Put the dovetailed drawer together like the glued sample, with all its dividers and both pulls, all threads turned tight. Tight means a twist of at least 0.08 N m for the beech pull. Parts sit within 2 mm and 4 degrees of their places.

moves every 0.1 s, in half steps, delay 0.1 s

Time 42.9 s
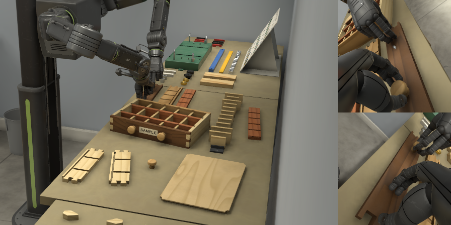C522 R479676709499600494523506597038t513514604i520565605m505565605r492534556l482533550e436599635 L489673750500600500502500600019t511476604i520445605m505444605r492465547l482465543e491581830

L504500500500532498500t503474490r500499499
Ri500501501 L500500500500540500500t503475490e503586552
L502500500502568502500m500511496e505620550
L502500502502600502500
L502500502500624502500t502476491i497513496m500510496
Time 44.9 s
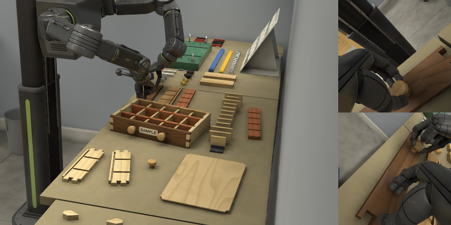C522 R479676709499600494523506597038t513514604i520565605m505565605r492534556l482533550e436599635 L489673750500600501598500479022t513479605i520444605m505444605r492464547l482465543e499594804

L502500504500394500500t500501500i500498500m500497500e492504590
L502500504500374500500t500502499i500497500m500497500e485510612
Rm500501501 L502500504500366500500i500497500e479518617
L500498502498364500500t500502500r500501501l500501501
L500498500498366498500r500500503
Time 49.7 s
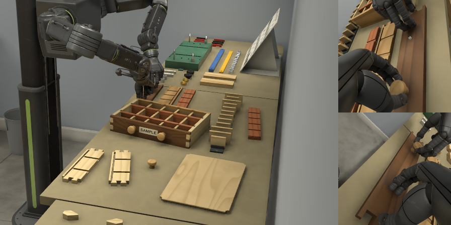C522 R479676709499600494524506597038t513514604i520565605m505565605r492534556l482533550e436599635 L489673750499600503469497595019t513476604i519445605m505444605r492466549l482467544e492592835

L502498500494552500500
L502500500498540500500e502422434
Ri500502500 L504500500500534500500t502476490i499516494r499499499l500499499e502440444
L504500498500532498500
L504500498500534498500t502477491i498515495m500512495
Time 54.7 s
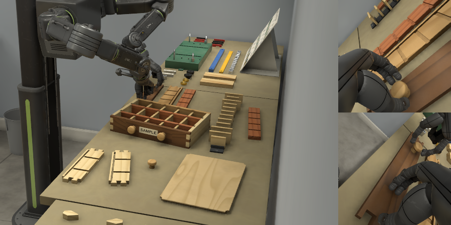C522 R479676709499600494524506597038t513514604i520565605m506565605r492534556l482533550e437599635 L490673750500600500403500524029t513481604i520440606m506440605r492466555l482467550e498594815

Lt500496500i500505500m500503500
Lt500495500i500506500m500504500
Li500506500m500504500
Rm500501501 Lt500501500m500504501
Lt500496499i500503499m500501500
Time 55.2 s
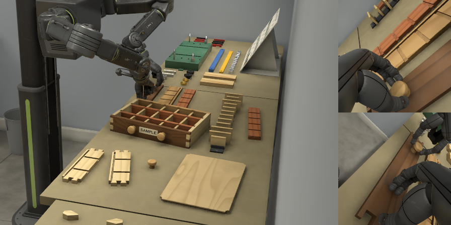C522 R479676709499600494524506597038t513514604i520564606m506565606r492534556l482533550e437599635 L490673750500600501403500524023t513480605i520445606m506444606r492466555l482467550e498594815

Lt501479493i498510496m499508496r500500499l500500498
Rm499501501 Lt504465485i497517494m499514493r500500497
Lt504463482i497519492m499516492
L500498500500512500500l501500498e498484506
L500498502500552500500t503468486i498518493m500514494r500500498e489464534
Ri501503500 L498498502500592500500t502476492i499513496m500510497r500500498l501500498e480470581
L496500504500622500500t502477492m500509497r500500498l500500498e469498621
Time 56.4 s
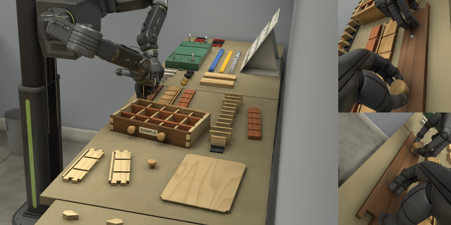C522 R479676709499600494524506597038t513514604i520565605m505565605r492534556l482533550e436599635 L489673750500600504466497594019t512476604i521445605m505444605r492466549l482467544e491592835

L500500500496548500500t503480493i497514496m500511496
L502500500498536500500t503481493i498513496m500510496r500499499l500499499e502426436
Ri500502501m500501501 L504500500500534500500t502487496i498510497m501507497e501452454
L504500500500532500500
L502500500500534500500t502486496
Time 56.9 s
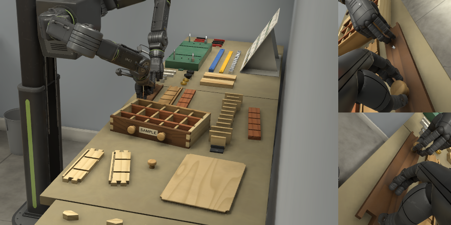C522 R479676709499600494523506597038t513514604i520565605m505565605r492534556l482533550e437599635 L489673750500600501505499600019t513477604i520445606m505444605r492465547l482465543e491579827

Rm500500501 L500500500500544500500t501483494i498511496
L502500502500574500500t501479493i498513496m499509497
L502500502500606500500t501476491i498514495m499510496
L502500502498628502500t501476491i497515495m499511496
L500500500498638504500i497516494e526566437
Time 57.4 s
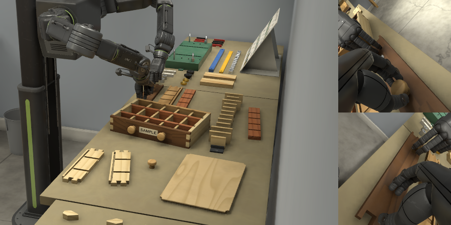C522 R479676709499600494524506597038t513514604i520564605m505565605r492534556l482533550e437599635 L490673750501600502544498590019t514476604i521445606m505445605r492464547l482465542e493594833

L500498498498640504500m500511495e529534405
L498498498500640504500e527502387
L496500498500640502500t501478492i497515495e521466371
L496498498502628502500e510444370
L498498500502588500500t501478492m500509496
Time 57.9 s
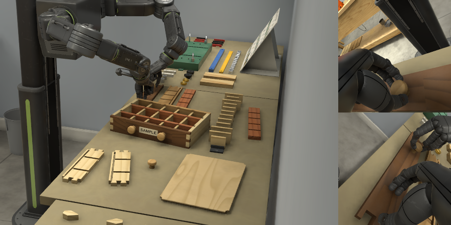C522 R479676709499600494523506597038t513514604i520564605m505564605r492534556l482533550e437599635 L490673750500600500599500515019t513477604i521446605m505445604r492464547l482465542e498600816

hold
L498498500502518500500i498513496m500509497
hold
Ri500503500 Lt501479493m500509497
Lt500481494i498512496m500508497
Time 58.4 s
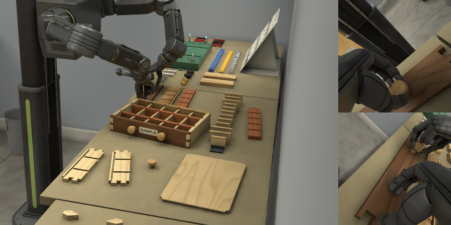C522 R479676709499600494523506597038t513514604i520564605m505564605r492534556l482533550e437599635 L489673750500600500597500477019t513477604i521446606m505445605r492464547l482465542e499594804

L498498500500496500500t500491498i499505499m500504499
L498498500500488500500t500500499i500499500m500499500
Rm500501501 L500498502500458500500t500501500e499496532
L500500502500420500500t500501500i500498500m500498500
L502500502500388498500t500501500i500498500m500497500e493514594
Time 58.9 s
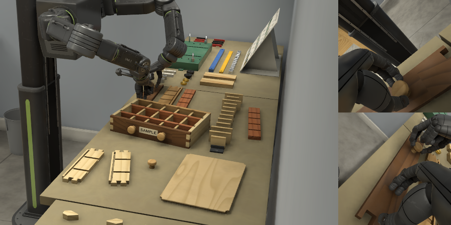C522 R479676709499600494523506597038t513514604i520565605m505565605r492534556l482533550e437599635 L489673750500600500599500484022t513479604i521444606m505444605r492464547l482465542e499594806

L502500504500372500500t500503500i500496500m500496500e485522614
Ri500502501 L500498504500366500500m500498500
L500498502498364500500i499497500r500500501l500501502
L498498502498366500500t500501500r500501503e470474585
L498498500498370500500t500499500l500501502e474454557
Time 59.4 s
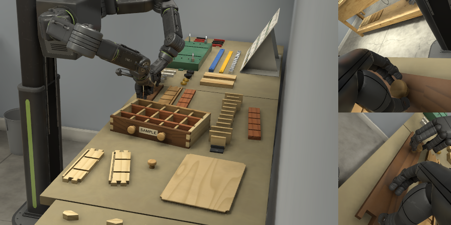C522 R479676709499600494523506597038t513514604i520564605m505565605r492534556l482533550e436599635 L490673750501600502577498564029t513482604i521440606m505440605r492464547l482465543e495595826

L498498498496388500500t500499500l501502503
L498496496494416500500r500500502e489408472
L496496498496442502500e493408450
L492496500498456502500r500500502l500500501e495446468
L492498500498462504500m500499500l500500501e496504512
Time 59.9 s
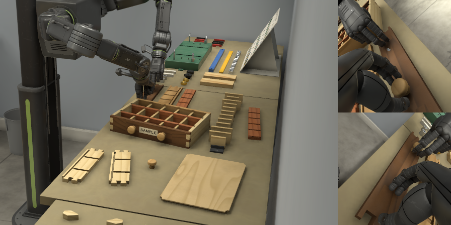C522 R479676709499600494523506597038t513514604i520564605m505565605r492534556l482533550e437599635 L490673750501600501514499599029t513481604i520439606m505440605r492465551l482468547e492581828

L494498498498462502500i500501499r500500502l500500501e497552548
L500498498498462500500l500500501
L500500500500450498500r500500502l500500502
Rm501501501 L500500500502422498500
L502500500500392498500
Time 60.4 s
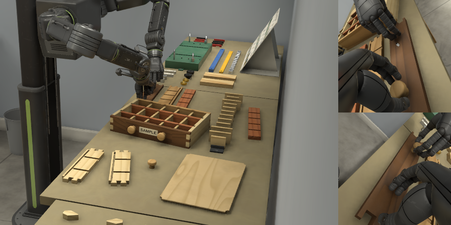C522 R479676709499600494523506597038t513514604i520564605m505564605r492534556l482533550e437599635 L489673750500600501487499599029t513481604i520440605m505440605r492465554l482468548e491588835

L506498500498372498500r500501501e510596488
L506496498496364496500e526564443
L502496496496366498500e539516395
Ri500504501 L500496494498380498500e542438347
Rm500502501 L502496498500418496500e530416369
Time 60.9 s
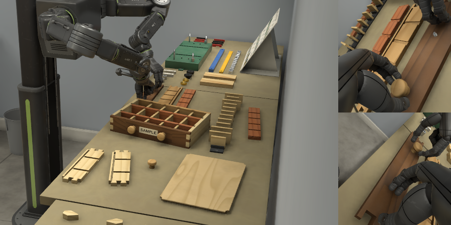C522 R479676709499600494524506597038t513514604i520564605m506564605r492534556l482533550e437599635 L489673750499600500418499557029t513481604i520440605m505439605r492466555l482468549e494605832

L504498500502454494500
hold
hold
hold
hold
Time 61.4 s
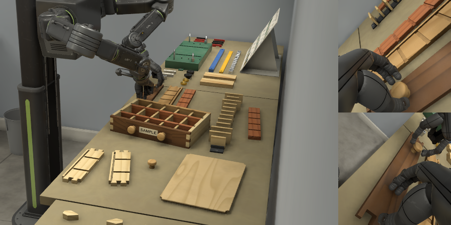C522 R479676709499600494523506597038t513514604i520565606m506565605r492534556l482533550e437599635 L490673750501600500403501523029t513481604i520440605m505439605r492466555l482468549e498595815

Li500499500
Lt500495500i500503500m500505500
Ri500503500
Rm500501500 Lm500505500
Lt499501500i500504501m500504500
Lm500501500
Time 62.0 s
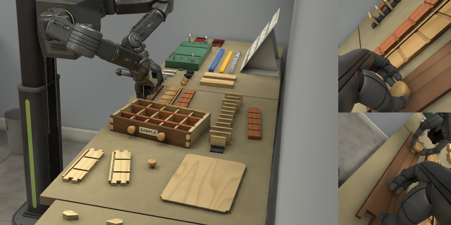C522 R479676709499600494523506597038t513514604i520565605m505565605r492534556l482533550e437599635 L490673750501600500403501524023t513479605i520443605m505444605r492466555l482468549e498595815

Lt500499499i500502500
Lt502480494i499506497m500508496r500500499l500499500
Lt504466486i498513494m500515493r500500498l501499498
Lt503469488i498512495r500500497
Rm500500501 Lt503472489i498512496
L500498500500528502500t503469486i498514495m499516493r500500498l500500498e494472518
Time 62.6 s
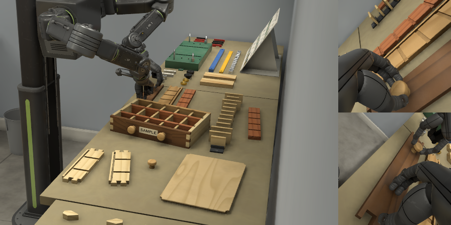C522 R479676709499600494523506597038t513514604i520565605m505565605r492534556l482533550e437599635 L490673750501600500403501524019t513477604i520446604m506445605r492466553l483467548e498595815

L498498500500570502500t502474490i498511497m499513495r500500498
L496498502502608502500r500500498l500500498e475480599
L496500504500630502500t503473489i498512496m499514494r500500498l500500498e463510625
Ri501502501 L498500504500638502500t503472489r500500498e461520619
L498500504498640502500t502474490r499500498l500499498e470496579
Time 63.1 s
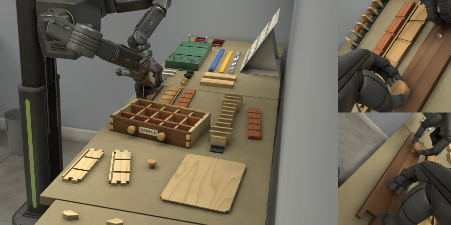C522 R479676709499600494523506597038t513514604i520565605m505565605r492534556l482533550e437599635 L489673750499600502425498566019t513476604i520445605m505445605r492467550l482467545e495591827

L498500502496620500500t502477491i498512496m499514494r499499498e485470524
L500498500494586500500t501479492i498512496m499514494
L502498498494558500500t501480493m500513495l500499499
Rm499501501 L500500498496542500500i498511497r500499499
Ri500503501m499501501 L504500500500534500500t501483494i499509497m500511496e502434440
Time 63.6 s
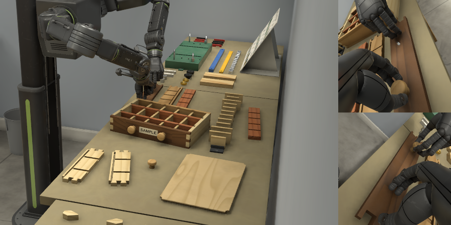C522 R479676709499600494523506597038t513514604i520564605m506564605r492534556l482533550e437599635 L489673750499600501492499600019t513476604i520445605m505445605r491466548l482466543e491586833

L504500500500532500500t501486496i499507498m500509497r500499499e501476472
L504500500500532498500r500499500
L500500500500534500500t500482494i498509497m500511496
L500500500500552500500t500476491i498512497m499513495r500499500
L500500502500584502500t500473489i498513496m499514494
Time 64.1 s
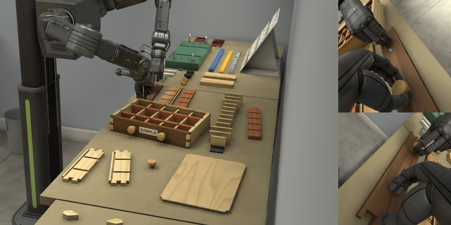C522 R479676709499600494523506597038t513514604i520565606m505565606r492534556l482533550e437599635 L489673750500600501516499599019t515477604i520445605m506445605r492464547l482465543e492582829

L502500502500614502500t500472488
L502500502498632504500
L500500500498638504500t500474489e528556423
L498500500498640504500t500475490e527524403
Rm500501500 L498500498498640502500t500476491m500514494e527494379
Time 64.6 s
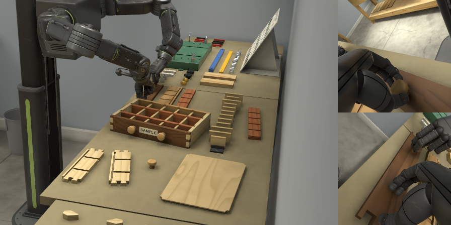C522 R479676709499600494524506597038t513514604i520565606m505565606r492534556l482533550e437599635 L490673750500600501578499563018t514476604i520444605m505445605r492464547l482465543e495601828

Ri500503500e504506502 L496500498500642502500t500477491i498512496m500513494e518458363
Rm501501500 L498498500500618502500t499479492i498511496m500512495e509444376
L498498500502576502500t499479493i498510497
Lt499479493m499511496
Lt499478492
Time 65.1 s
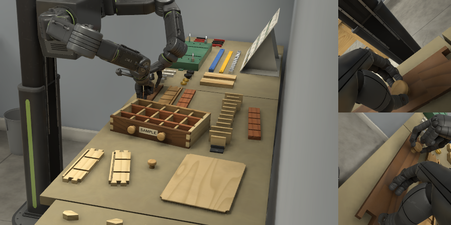C522 R479676709499600494523506597038t513514604i520565605m505565605r492534556l482533550e437599635 L489673750499600500598501482019t514477604i520445605m505445605r492464547l482465543e499595806

hold
Rm500501501 Lt499479492
Lt499484495i499508498m500509497
L498500502500494498500t500494499i500503499m500503499
L496500502500482496500t500501500i500499500m500499500
L498500502502446496500t500501500e499498540
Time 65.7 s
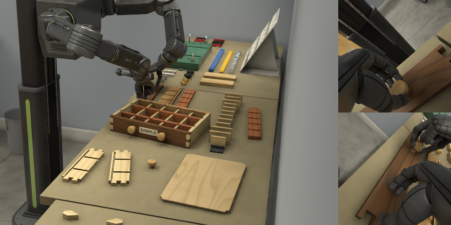C522 R479676709499600494523506597038t513514604i520565605m505565605r492534556l482533550e436599635 L489673750499600500597501477020t514477604i520445605m504445605r492464547l482465543e499594804

L500500502502408498500t500501500i500498500m500498500
Ri500502501 L502500504500380500500t500501500i500497500m500497500e491516602
L500500504498370500500t500502500i500497500m500497500e481520623
L500498504498366500500
L500498502498364500500t500502500m500498500r500500501l500501501
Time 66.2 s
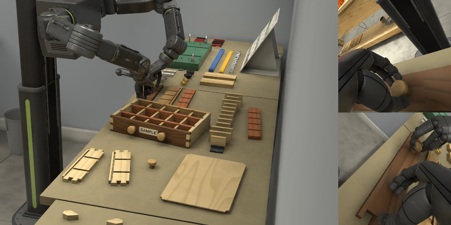C522 R479676709499600494523506597038t513514604i520565605m505565605r492534556l482533550e436599635 L489673750501600501593499536026t513480605i520441605m504442605r492464547l482465543e497595818

Ri500502501m500501501 L500498500498366500500m501499500r500500503l500502505e472474577
L498498500498372500500r500501503e475444545
L496496498496394500500r500500503
L496494498494422500500e489404462
L494494498496444502500i499501500r500500501
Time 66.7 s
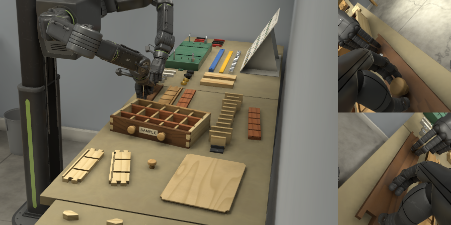C522 R479676709499600494524506597038t513514604i520564605m505564605r492534556l482533550e436599635 L490674751502600503529497596029t513482605i520439605m505440605r492465550l482467547e492587831

L492496498496456504500i500501500r500501501e496488502
L494498498498458502500e497546542
Rm500501501 L498500500498458500500r500500501l501500501
L502500500500446498500t499500500r500500502
L502500500500420498500l500500501
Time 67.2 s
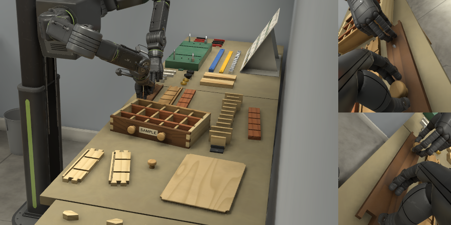C522 R479676709499600494523506597038t513514604i520564606m505564605r492534556l482533550e436599635 L489673750500600501495499600029t513482605i520440605m505440605r492465552l482467548e491585833

L502500500500390498500l500500501
Ri500503500 L504498500498372498500r500501501e510594486
L506496498496364496500e526562439
L502496494496368496500
L500496494498380496500r500500501e544450355
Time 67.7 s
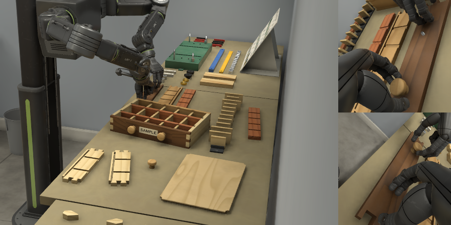C522 R479676709499600494523506597038t513514604i520564605m505564605r492534556l482533550e436599635 L489674751499600502430498572029t512482604i520440605m505440605r492466554l482467549e492604836

L500498498500416496500r500500501e534404361
Rm500502501 Ll500500501
hold
Rm500502501 L502500504
hold
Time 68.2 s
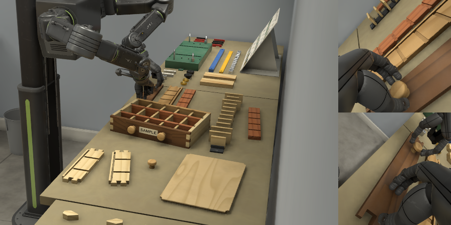C522 R479676709499600494523506597039t513514604i520565605m505565605r492534556l482533550e436599635 L489673750501600500403501525029t512482604i520440605m505440605r492466555l482467550e498595816

Lt500499500m500501500
Rm500502501 Lt500495500i500505500m500505500
Ri500502501 L500500500500500500500m500505500
Lt500495500i500505500m500505500
Lt501490498i499503499m500504498l501500499
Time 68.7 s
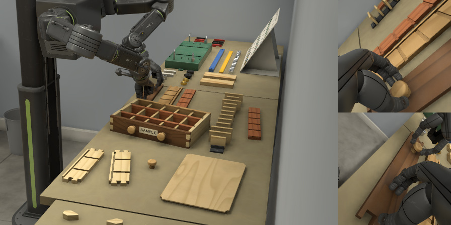C522 R479676709499600494523506597038t513514604i520565605m505565605r492534556l482533550e436599635 L489673750501600501403500524023t512480605i520444605m505444606r492466555l482467550e498594815

Lt503474490i498511496m500511494r500500498l501500498
Lt505462481i497517493m499517491
L500498500500526500500t504465483m499516493r500500498l500500498e494476512
L498498500500568502500i498518494m499517493r500500498l500500498
L498498502500606502500t503467485i498517494m500516493r500500498e475478599
L498498504500628502500t503470487i498516495m501514494r500500498l501500498e465504629
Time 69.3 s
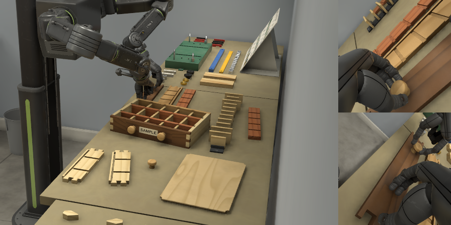C522 R479676709499600494523506597038t513514604i520565605m505565605r492534556l482533550e436599635 L489673750500600501407500536018t513476604i520445605m504446605r492466553l482467548e497592817

Rm501501501 L498500504500638500500t503474490i498513496m502512495r500500498e463514619
L498500504498640500500t502479492i498511496m502510496r500500498l500500498e468500581
Ri500502501 L498500502496620500500t501482494i498509497m501508497r500500498l500500498e483468526
L500498500494586500500t501486496i498508498m500508498r500500498
L502498498496556500500i498510498m500509497r500499498l500499499
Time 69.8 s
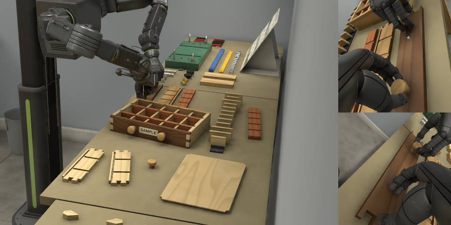C522 R479676709499600494524506597038t513514604i520565605m506565605r492534556l482533550e436599635 L489673750500600502473498596019t512475604i521444605m505444605r492466550l482467545e491590836

L500500498498540500500t502483494i498511497m500510496l500499499e504426438
Ri500502500m500502500 L502500500500534500500t502482494e502434440
L504500500500532500500r499499499l500499499e501466466
L504500500500532500500t502480493m500510496
L502500500500532500500t502479492i498512496
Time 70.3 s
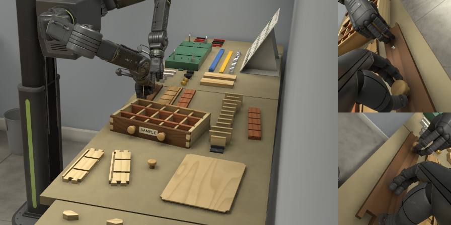C522 R479676709499600494523506597039t513514604i520565605m506565605r492534556l482533550e436599635 L489673750500600500506500600019t512477604i521445605m505445605r492465548l482466543e491578827

Rm500501501 L500500502500546500500t501478492r500499499e503598554
Ri500501501 L500500502500578500500m499510496
Rm500501501 L500500502500608500500t502477492
L500500502500630502500
L500500500498638504500t501478492i497513496
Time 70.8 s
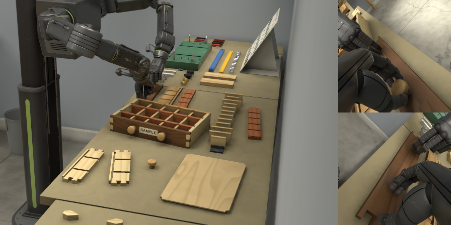C522 R479676709499600494524506597038t513514604i520565605m505565605r492534556l482533550e437599635 L490673750501600501545498589019t513476604i521445605m505445605r492464547l482465543e493595834

L500500500498640504500e529532405
Ri500501500 L498500500500640502500t501480493e527500383
L496498498500640502500e522462363
L496498500502624500500e512446370
L498498500502584500500
